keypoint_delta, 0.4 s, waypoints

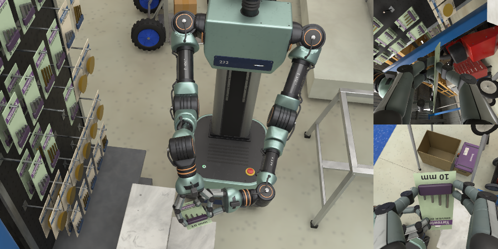R 50 1212 661, 20 82 -53, -95 3 -31, 66, tips 0 -42 146, 12 40 147, -12 41 147. L 62 1278 742, -97 -7 -22, 7 82 -56, 0, tips 0 7 144, 12 -6 146, -12 -6 146. Camera 1741, 1 76 65, 100 -2 0

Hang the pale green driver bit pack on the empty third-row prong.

R500500500484501495516500505t500509499i500493499m500494499 L500500500500500500500500500t500482490i500515493m500513494
